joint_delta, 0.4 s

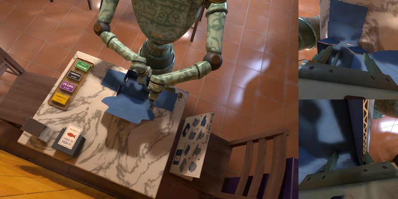R joints 52 14 -78 88 74 -78 3, 412 52 767, 4 38 -92, -100 5 -2, 64. L joints 73 21 -82 76 110 -107 -4, 497 110 839, -15 -1 -99, 99 -4 -15, 95. Torso joints 328. Base. Camera 978 150 1857, -40 -5 -92, -32 94 8

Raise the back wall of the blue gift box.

R499495500484509502489500 L493549469619471533561494 B500500500
